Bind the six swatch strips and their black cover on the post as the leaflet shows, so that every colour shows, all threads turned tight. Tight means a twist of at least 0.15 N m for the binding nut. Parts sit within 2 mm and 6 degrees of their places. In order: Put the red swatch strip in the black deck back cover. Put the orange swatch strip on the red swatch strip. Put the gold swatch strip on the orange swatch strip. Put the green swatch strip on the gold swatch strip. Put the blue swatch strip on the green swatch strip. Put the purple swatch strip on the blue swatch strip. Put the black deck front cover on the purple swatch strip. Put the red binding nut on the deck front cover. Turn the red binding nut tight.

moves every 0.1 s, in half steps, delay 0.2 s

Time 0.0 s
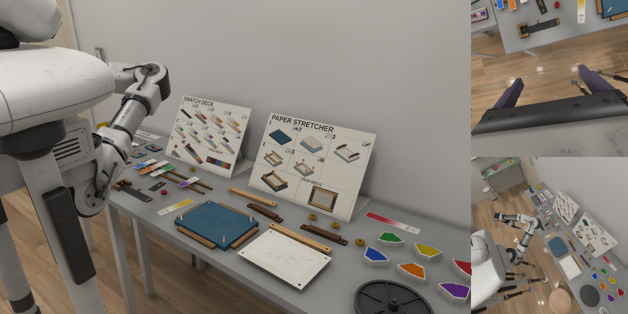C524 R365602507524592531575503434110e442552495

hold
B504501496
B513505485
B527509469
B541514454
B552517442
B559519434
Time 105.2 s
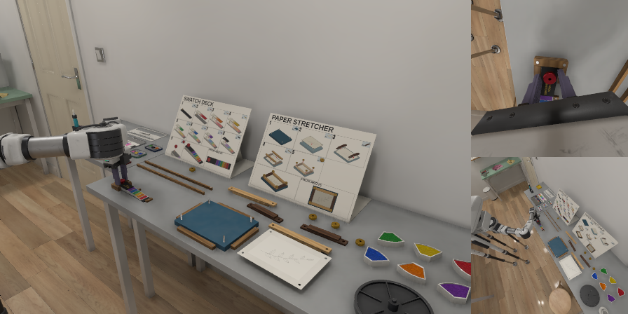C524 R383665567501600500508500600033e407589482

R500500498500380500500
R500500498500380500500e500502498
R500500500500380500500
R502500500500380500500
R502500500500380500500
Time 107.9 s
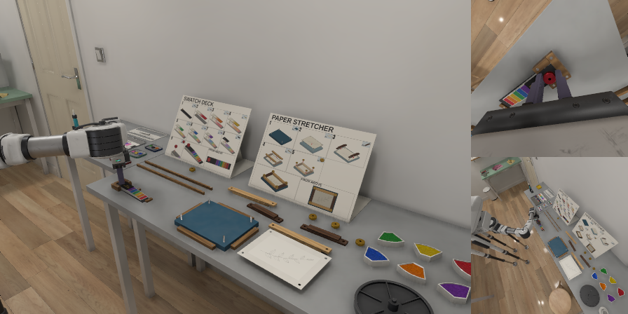C524 R383665567500600500495500600023e407589482

R500500502500620500500
R500500500500620500500
R500500500500620500500e500508500
R500500500500620500500
R500500500500620500500
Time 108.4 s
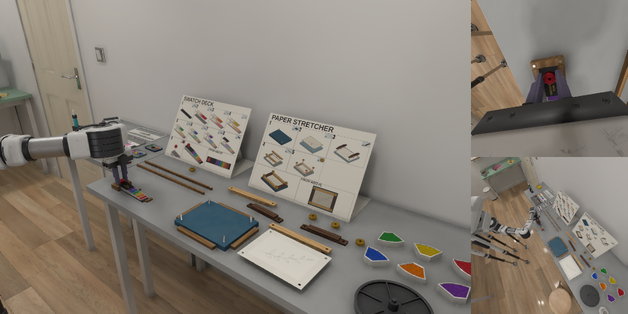C524 R383665568500600500584500555023e407590482

R500500500500620500500
R500500500500620500500e502510496
R500500500500620500500
R500500500500620500500
R500500500500620500500
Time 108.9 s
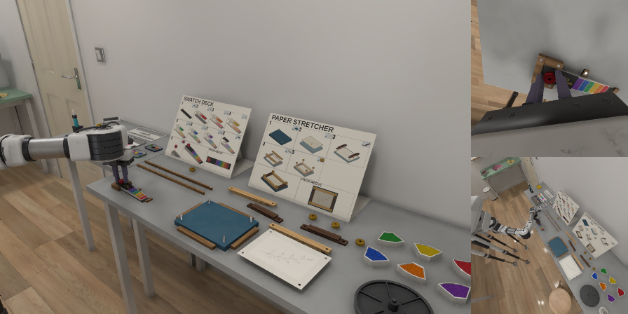C524 R383665568501600500594499465023e407592482

R500500498500620500500
R500500498500620500500
R500500498500620500500
R500500500500620502500
R500500500500620502500e500518496
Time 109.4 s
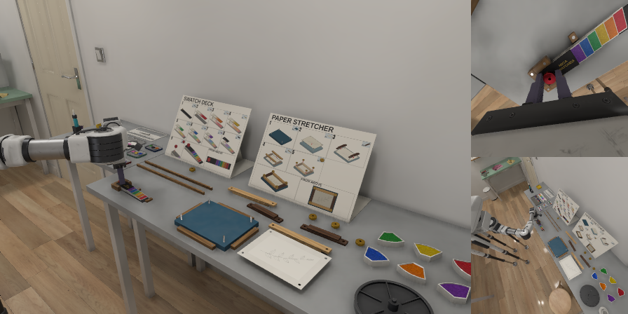C524 R383665567501600500517500401023e407593481

R500500500500620500500
R500500500500620500500
R498500500500612500510
R500500500500574500500
hold
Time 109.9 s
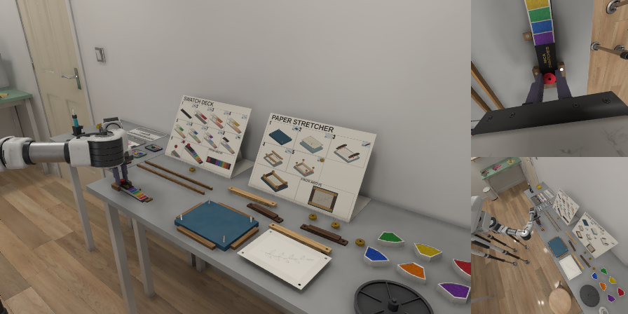C524 R383665567501600500419501441023e407596481

R500500500500506500500
hold
hold
R500500500500492500500
R500500500500452500500
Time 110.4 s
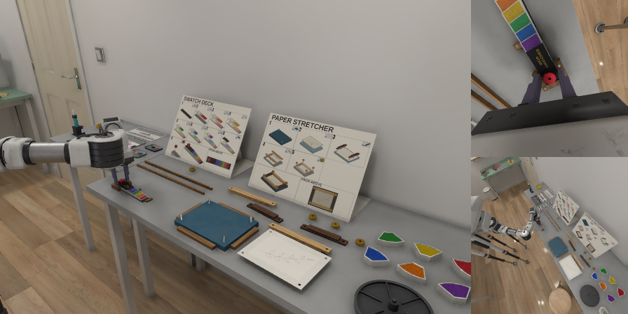C524 R383665567501600500416501446033e407596481

R500500500500410500500
R500500502500386500500
R500500502500382500500
R500500502500380500500
R500500500500380500500
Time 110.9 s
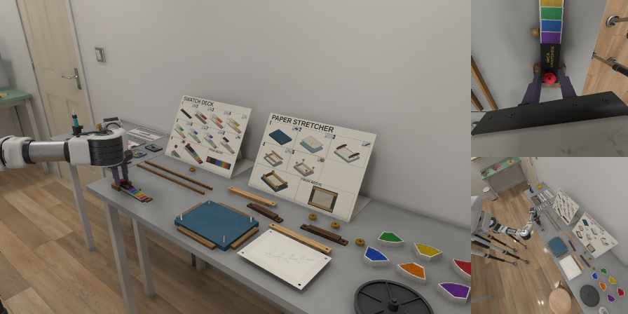C524 R383665567501600500472500404033e407594481

R500500500500380500500
R500500500500380500500e500496502
R500500502500380500500
R500500502500380500500
R500500500500380500500
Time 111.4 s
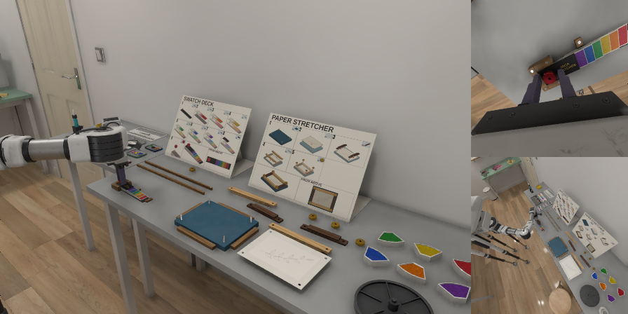C524 R383665568501600500569500428033e407592482

R498500500500380500500
R498500500500380500500
R498500500500380500500
R500500498500380502500e500504498
R500498498500380502500
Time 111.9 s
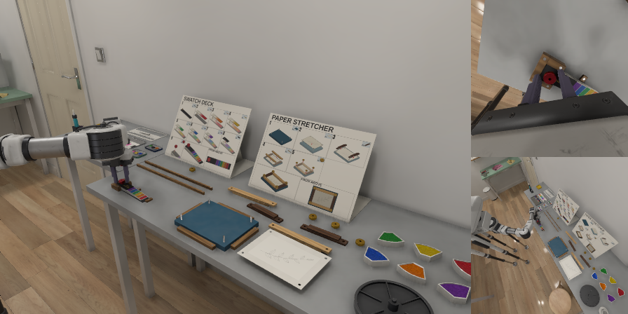C524 R383665568501600500597499524033e407590482

R500500500500380500500
R500500500500380500500
R498500500500380500500
R500500498500382500500
R500500498500380500500
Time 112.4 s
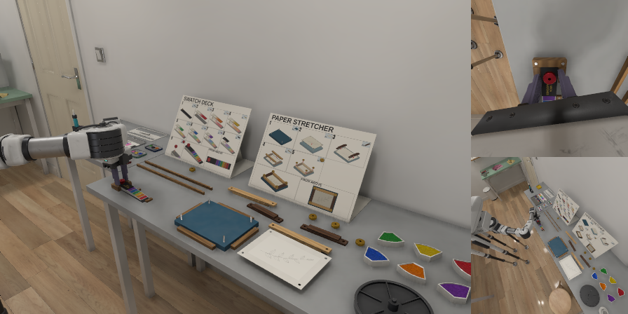C524 R383665567501600500528500596033e407590482

R500500498500380500500
R500500500500380502500
R502500498500380500500
R502500500500380500500
R502500500500380500500
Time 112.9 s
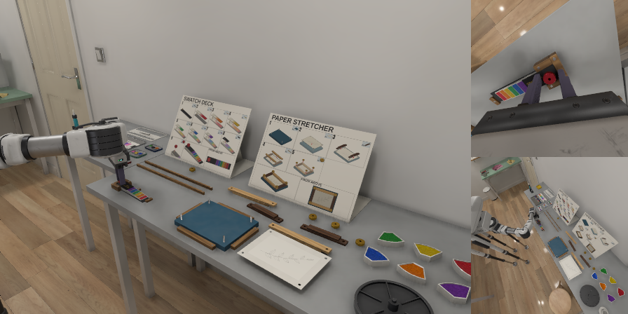C524 R383665567501600500424500565033e406588482

R500500500500380500500
R502500500500388500500
R500500500500428500500
R500500500500470500500
hold
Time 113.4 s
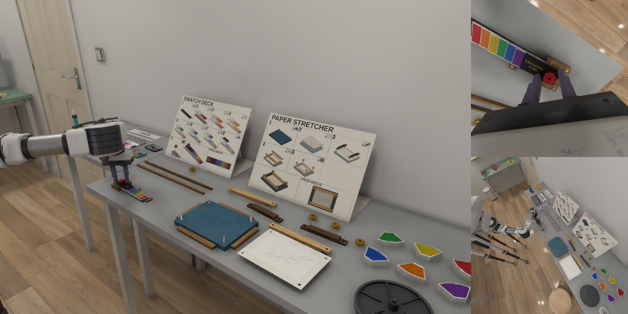C524 R383665567500600500401500487033e406587482

R502500500500500500466
hold
R500500500
hold
hold
hold
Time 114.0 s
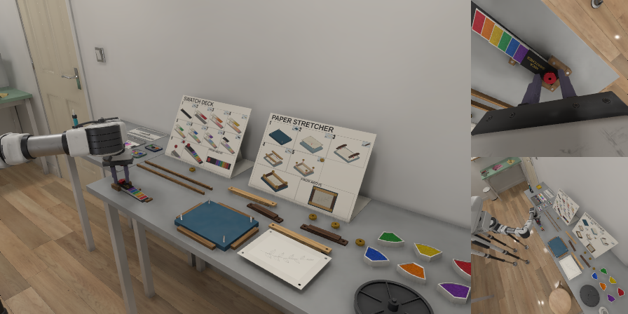C524 R383665567500600500401500486024e406587482

hold
hold
R500500500500546500500e500506500
R500500500500594500500
R498500500500618500500
R498500500500618500500e500506502
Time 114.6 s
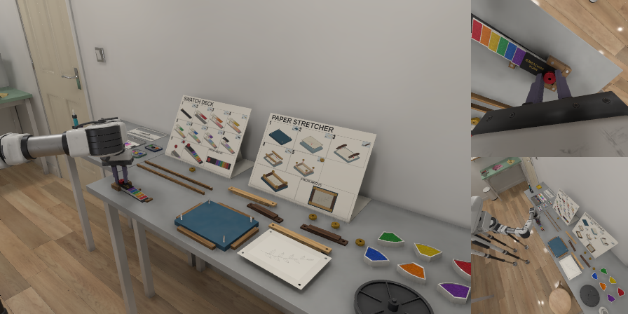C524 R383665567500600500401500516023e406588482

R498500500500620500500
R500500500500620500500
R500500500500620500500
R500500500500620500500
R500500502500620500500
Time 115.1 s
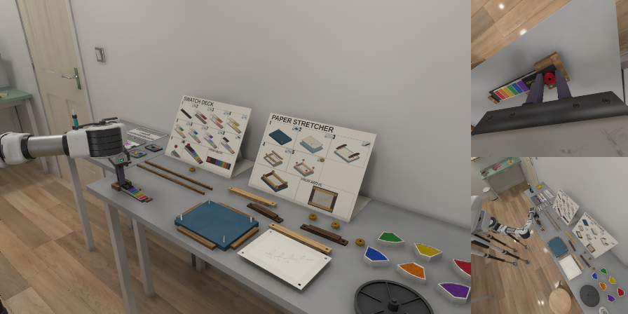C524 R383665567501600500464500593023e407589482

R500500502500620500500
R500500502500620500500
R500500500500620500500e500510498
R500498500500620500500
R500498500500620500500
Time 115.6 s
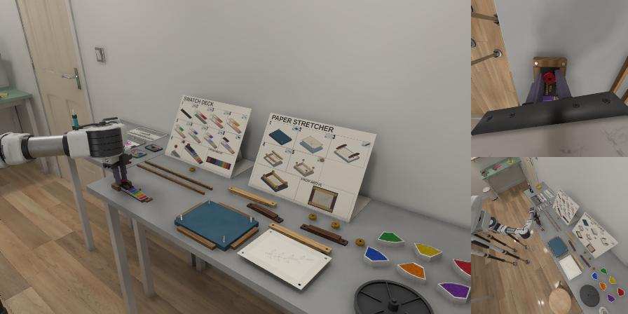C524 R383665567501600500563499578023e407590482

R500498500500620500500
R500500500500620500500
R500500500500620500500e502510498
R502500500500620500500
R502500500500620500500
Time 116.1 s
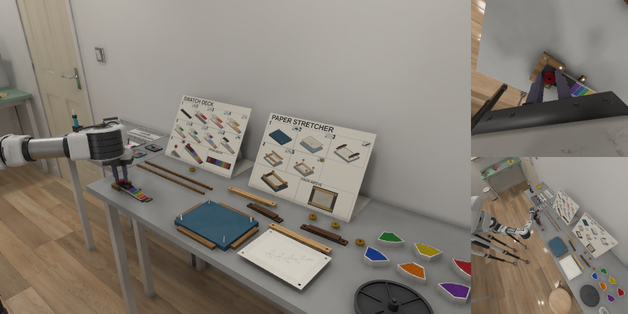C524 R383665568501600500597499475023e407591482

R500500500500620500500
R500500500500620500500
R500500500500620500500
R500500500500620500500
R500500500500620500500
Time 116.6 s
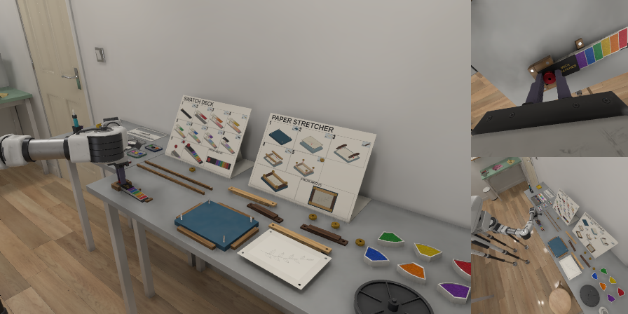C524 R383665567501600500527500404023e407593481

R500500500500620500500
R500500500500620500500
R500500500500620500500e500514498
R500500500500612500510
R500498500500574500500
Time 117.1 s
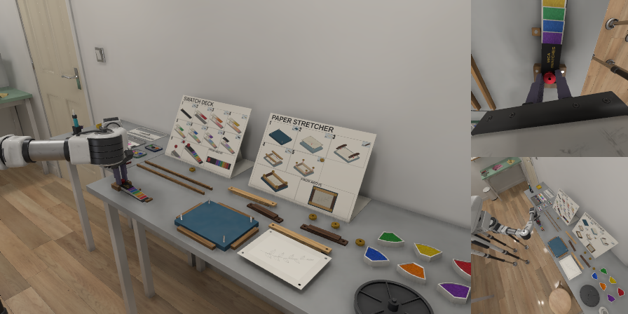C524 R383665567501600500430500428023e407595481

R500498500
R500498500502506500500
hold
R500502500500500500500
R500502500500492500500
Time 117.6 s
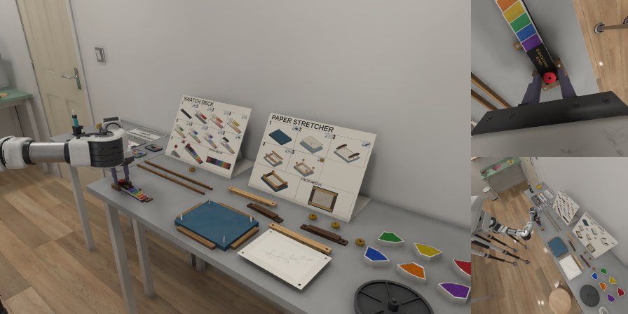C524 R383665567501600500416501446033e407596480

R500500500500452500500
R500500500500410500500
R500500500500386500500
R500500502500382500500
R500500502500380500500
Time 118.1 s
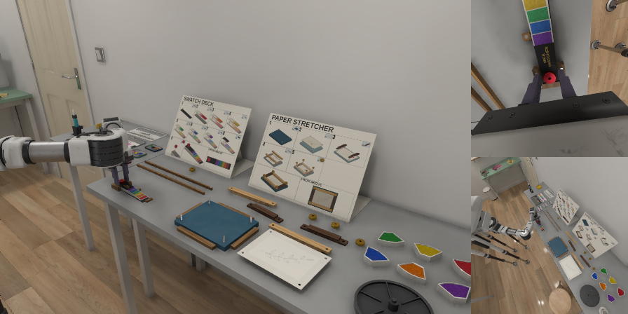C524 R383665567500600500453500412033e407594481

R500500502500380500500
R500500500500380500500
R500500500500380500500e502496500
R500500500500380500500
R500500500500380500500
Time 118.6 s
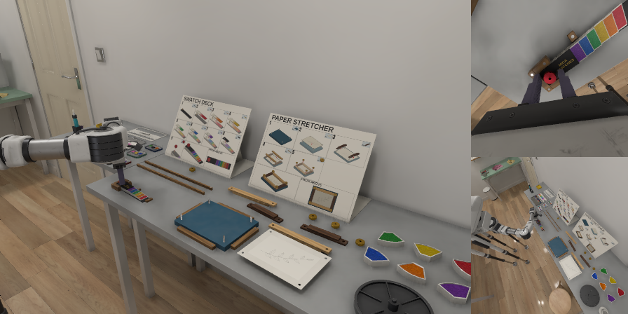C524 R383665567500600500561500421033e407592482

R500500500500380500500
R498500500500380500500
R498500500500380500500
R498500500500380500500
R500500500500380502500e500502500
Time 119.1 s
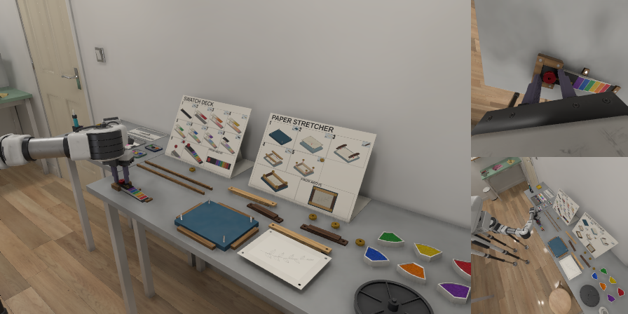C524 R383665567501600500599499513033e407590482

R500500500500380502500
R500500500500380502500
R498500498502380500500
R498500498502380500500
R500500498500382500500
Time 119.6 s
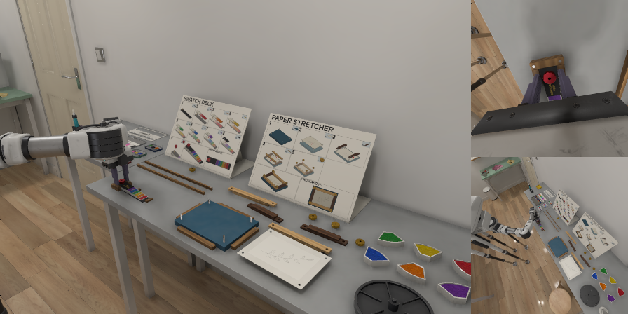C524 R383665568500600500547500588033e407590482

R502500500500382500500e500500500
R502500500500380500500
R500500498500380500500
R500500498500380500500
R500500500500380500500
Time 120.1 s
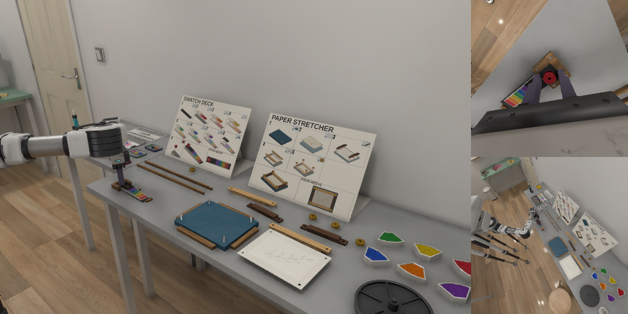C524 R383665567501600500440500580033e407589482

R502500500500380500500e500502500
R502500500500380500500
R502500500500388500500
R500500500500426500500
hold
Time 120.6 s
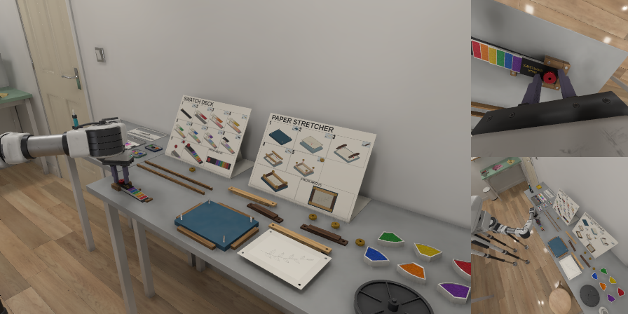C524 R383665567500600500400500492033e407588482

hold
R500500500500500500467
hold
hold
hold
hold
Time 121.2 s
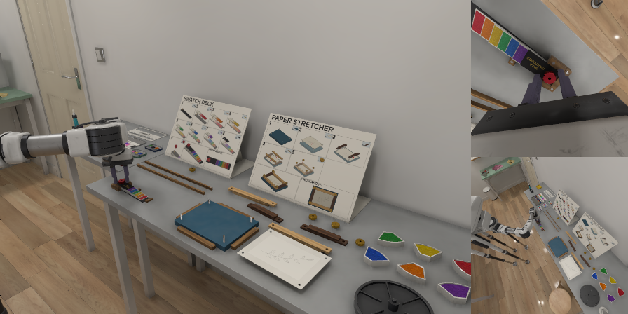C524 R383665567500600500401500486024e407588482

hold
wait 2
R500500500500546500500
R500500500500594500500
R500500500500618500500
R500500500500620500500
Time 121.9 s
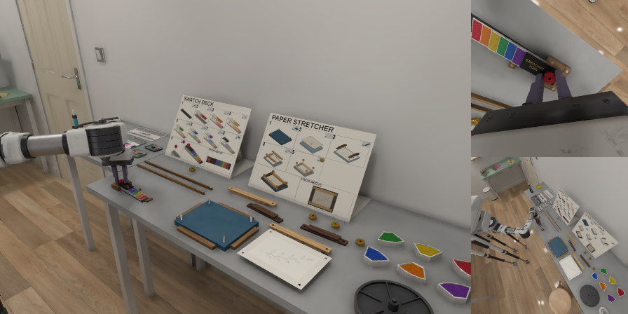C524 R383665567500600500401500516023e407588482

R500500500500620500500e500508498
R500500500500620500500
R500500502498620500500
R500500502498620500500
R498500502500620498500e500506504
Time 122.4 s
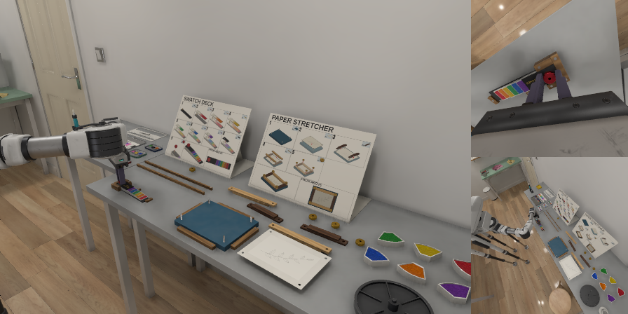C524 R383665567500600500474500597023e407589482

R500500500500620498500
R500500500500620500500
R500502500500620500500
R500500502500620500500
R500500502500620500500
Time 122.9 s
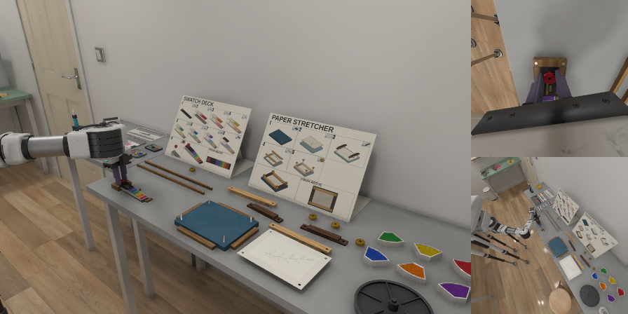C524 R383665567501600500571499571023e407590482

R500500500500620500500
R500500500500620500500
R500500500500620500500
R500500500500620500500
R500500500500620500500e500514498
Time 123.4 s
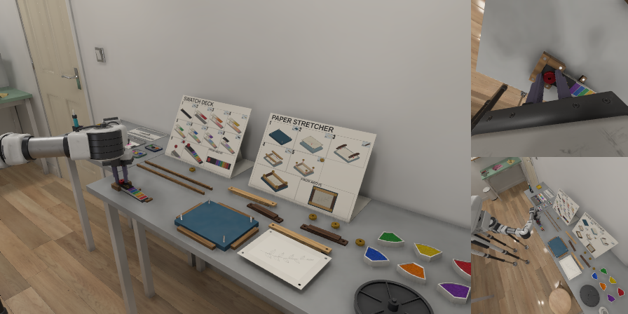C524 R383665568501600500597499474023e407591482

R500500500500620500500
R500500500500620500500
R500500500500620500500
R500500500500620500500
R500500500500620500500
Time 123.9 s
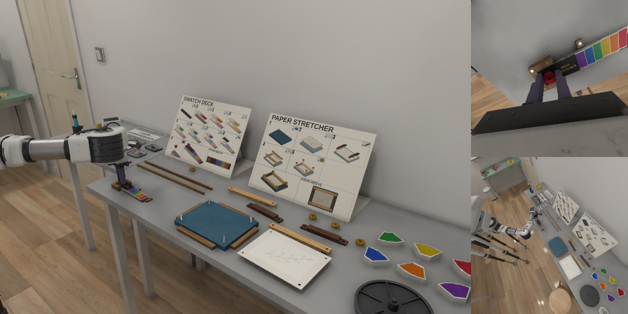C524 R383665567501600500536500407023e407593482

R500500498500620500500
R500500498500620500500
R500500500500620500500e500518496
R500500500500612500510
R500500500500572500500
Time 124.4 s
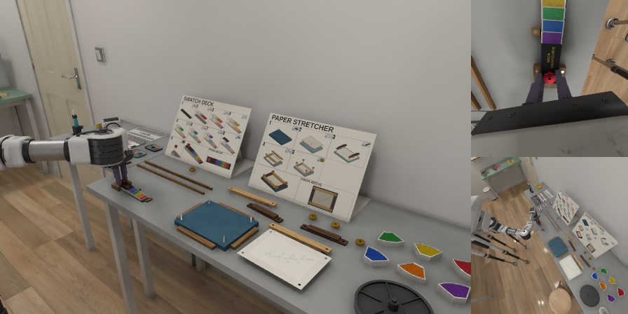C524 R383665567500600500438500422023e407595481

R500500500500530500500
hold
R500502500500492500500
R500502500500454500500
R500500500500410500500
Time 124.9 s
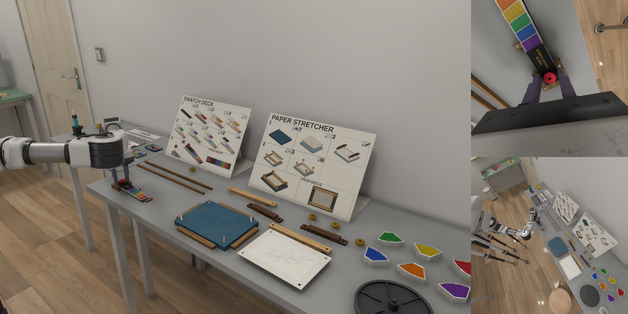C524 R383665567500600500418500442033e407596481

R500500502500386500500
R500500502500380500500
R500500502500380500500
R500498500500380500500
R500500500500380500500
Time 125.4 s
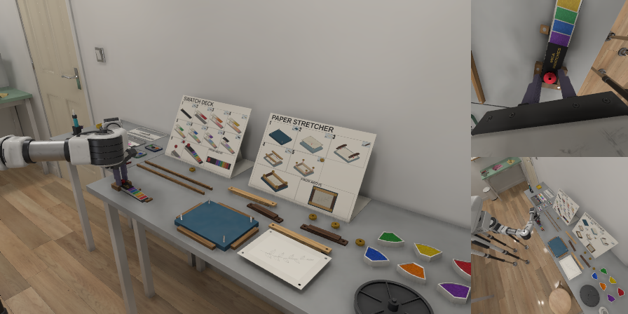C524 R383665567501600500503500400033e407594482

R500500500500380500500
R500500500500380500500
R500500500500380500500e502500498
R498500500500380502500
R498500500500380502500
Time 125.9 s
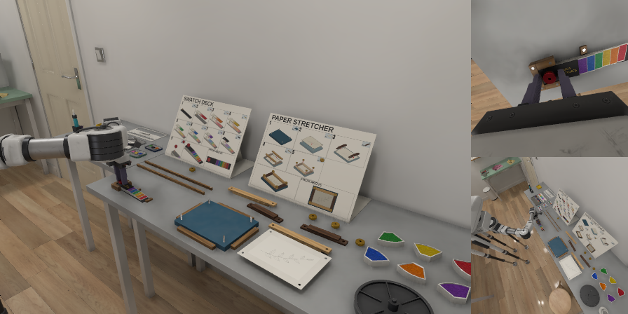C524 R383665567501600500588499453033e407592482

R500500500500380500500
R500500500502380500500
R498500500500380500500
R498500500500382500500
R498500500500380500500
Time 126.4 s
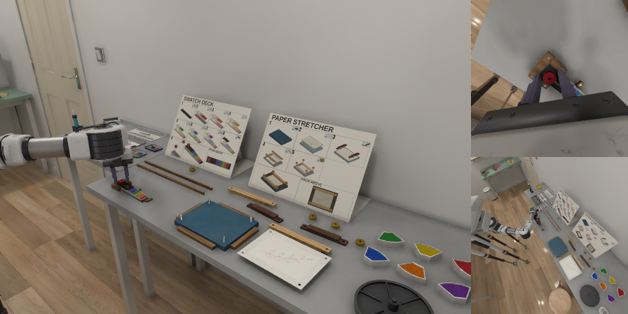C524 R383665567501600500590499543033e407590482

R500500500500380500500
R502500498500380500500e500502498
R500500498500380500500
R500500498500380502500
R500500498500380500500
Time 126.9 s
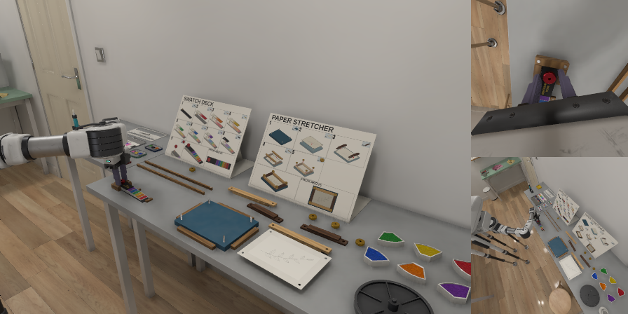C524 R383665567501600500497500600033e407590482

R502500498500382500500
R500500500500380500500
R500500500500380500500
R500500500500380500500
R502500500500380500500
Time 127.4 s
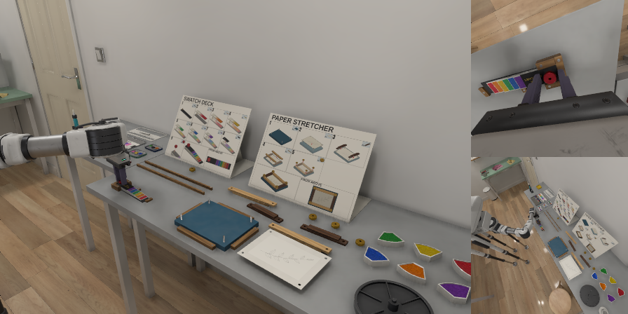C524 R383665567500600500412500548033e406588482

R502500500500388500500
R502500500500426500500
hold
hold
R500500500500500500467
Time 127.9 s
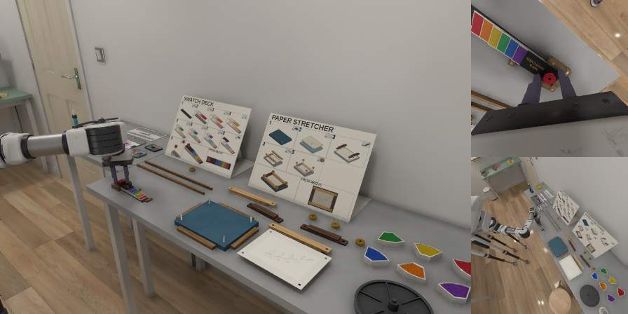C524 R383665567500600500401500486033e406587482

hold
hold
hold
hold
hold
hold
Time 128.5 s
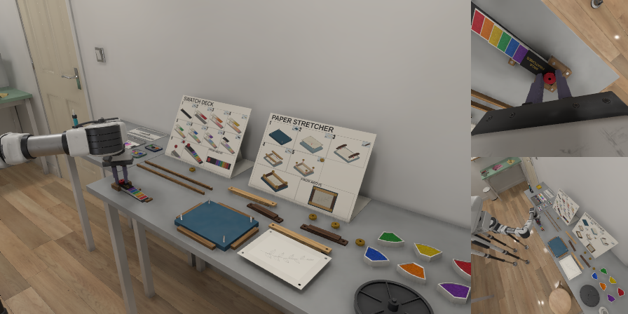C524 R383665567500600500401500486024e406587482

hold
R500500500500546500500e500506500
R498500500500590500500
R498500500500614500500
R498500500500614500500
R500500500500614500500e500508500
R500500502500614500500
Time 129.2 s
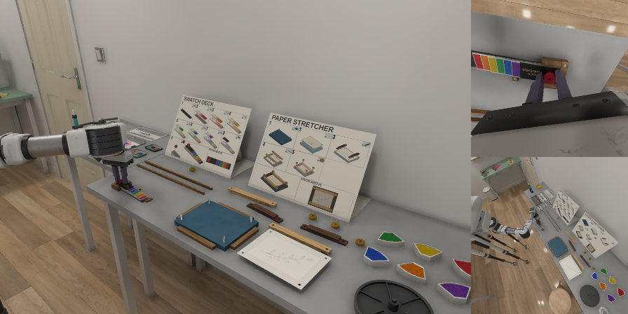C524 R383665567501600500415500552024e406588482

R500500502500614500500
R500500502500614500500
R500500500500616500500
R500500500500616500500
R500500502500616500500e500508502
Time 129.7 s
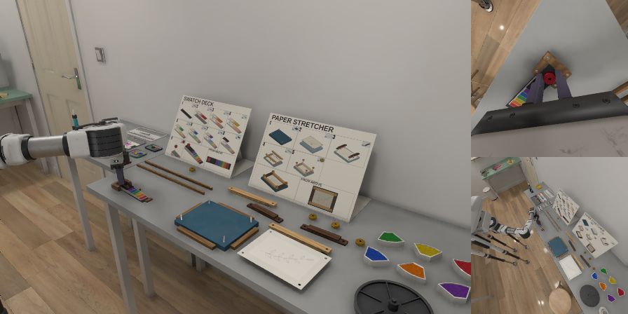C524 R383665567501600500498500600023e407589482

R500500502500614500500
R500500500500614500500
R500500500500614500500
R500500500500616500500
R500500500500616500500
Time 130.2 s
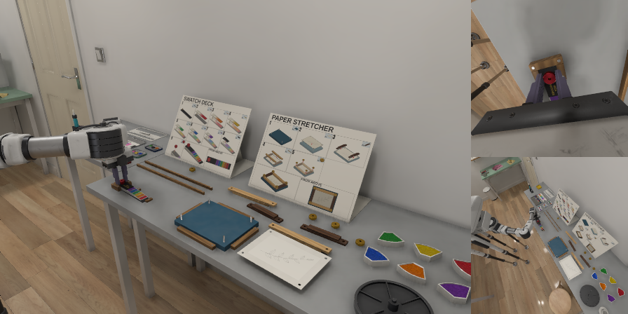C524 R383665568501600500588499547023e407590482

R500500500500614500500e500512500
R500500500500614500500
R500500500500614500500
R502500500500616500500
R500500500500616500500
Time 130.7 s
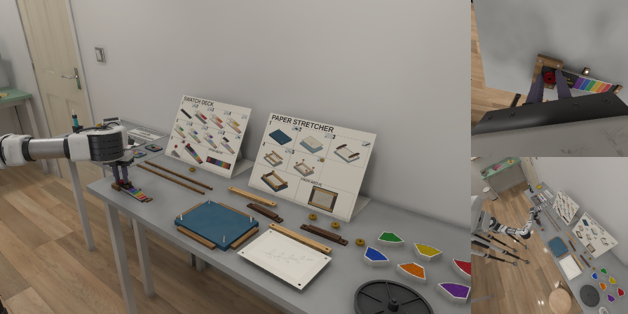C524 R383665568501600500588499452023e407592482

R500500500500614500500
R500500498500604500500
R500500500500592500500
R500498500500576500500
R500498500500560500500
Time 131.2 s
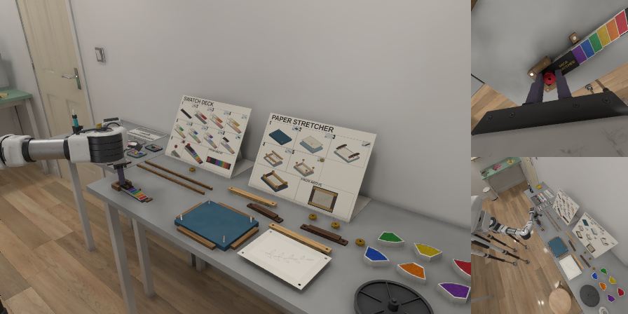C524 R383665567501600500524500403023e407593481

R500498500500538500500
R500500500500520500500
R500500500500510500500
R500500500500508500500
R500500500500510500500
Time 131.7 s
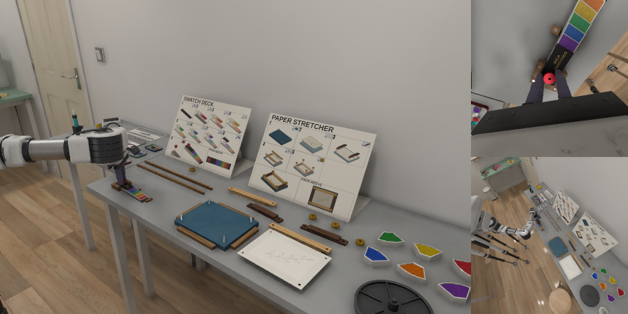C524 R383665567501600500494500400023e407593481

R500500500500510500500
hold
hold
R500500500500502500514
hold
